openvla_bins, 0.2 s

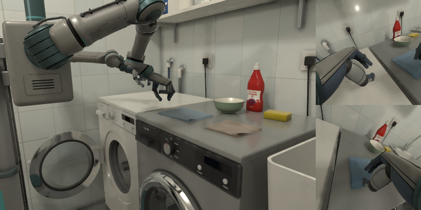R 31 -33 1062, 12 92 37, 99 -13 -2, 23, tips 15 28 121, 24 67 123, 6 67 123, -9 31 78, -19 32 70. L -66 -113 1226, 43 90 -11, -83 34 -44, 23, tips 15 -29 122, 24 -66 123, 6 -67 123, -9 -31 78, -18 -32 70. Camera 1107, -2 -98 -20

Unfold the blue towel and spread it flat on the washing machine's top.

130 139 134 115 141 137 63 128 128 128 128 128 128 128 128 128 128 128 128 128 128 128 142 130 116 129 129 144 62 128 128 128 128 128 128 128 128 128 128 128 128 128 128 128
